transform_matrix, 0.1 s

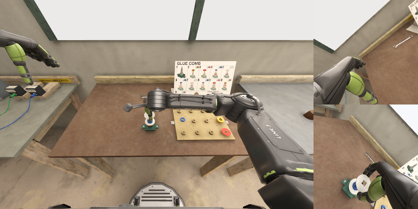R 460 44 119, 1 0 -100, 97 26 1, 54, tips 15 10 125, 23 78 125, 6 78 125, -10 41 60, -21 40 55. L 433 393 380, 0 0 -100, -100 0 0, 96, tips 15 12 123, 21 -106 124, 4 -106 125, -13 -107 122, -28 -104 102. Base. Head 0 46. Camera 104 3 561, 69 0 -72, 0 -100 0
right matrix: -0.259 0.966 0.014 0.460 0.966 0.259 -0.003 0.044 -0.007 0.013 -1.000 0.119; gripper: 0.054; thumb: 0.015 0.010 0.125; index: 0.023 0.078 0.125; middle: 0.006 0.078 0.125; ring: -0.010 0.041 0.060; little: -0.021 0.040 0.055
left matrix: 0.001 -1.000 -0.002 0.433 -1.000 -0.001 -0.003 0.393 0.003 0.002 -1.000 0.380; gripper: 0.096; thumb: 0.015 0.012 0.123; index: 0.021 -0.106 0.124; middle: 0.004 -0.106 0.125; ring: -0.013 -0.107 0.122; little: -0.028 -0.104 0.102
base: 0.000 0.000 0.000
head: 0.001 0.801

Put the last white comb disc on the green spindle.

right matrix: -0.259 0.966 0.013 0.459 0.966 0.259 -0.003 0.044 -0.007 0.012 -1.000 0.110; gripper: 0.039; thumb: 0.015 0.014 0.124; index: 0.024 0.075 0.125; middle: 0.006 0.076 0.125
left matrix: 0.001 -1.000 -0.001 0.433 -1.000 -0.001 -0.002 0.392 0.002 0.001 -1.000 0.381
